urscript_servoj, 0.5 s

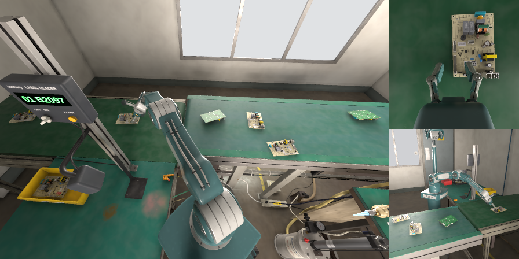R joints 10 69 53 48 49 88, 763 -20 792, 38 50 -78, 79 -61 0, 42. Base. Camera 1 104 1478, 48 -42 -77, -65 -76 0
servoj([0.1777, 1.1969, 0.9297, 0.8302, 0.8541, 1.5344])
rq_move(101)
set_base([0.000, 0.000, 0.0000])

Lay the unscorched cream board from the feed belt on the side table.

servoj([0.1648, 1.2649, 0.8633, 0.8322, 0.8436, 1.5425])
rq_move(146)
set_base([0.000, 0.000, -0.0001])
